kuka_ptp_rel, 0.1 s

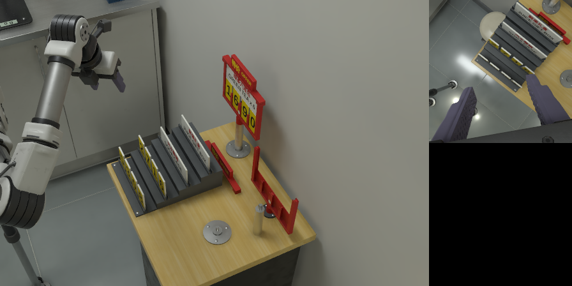R joints 73 98 -43 129 -58 98 -1, 552 6 414, 24 28 -93, 91 -40 12, 60. Torso joints 674. Camera 623 -1024 1288, 13 67 -73, 99 -17 1

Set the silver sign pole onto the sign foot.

PTP_REL {A1 -0.10, A2 0.15, A3 -3.31, A4 -2.64, A5 -1.64, A6 -0.06, A7 -7.00}
GRIP(47.6)
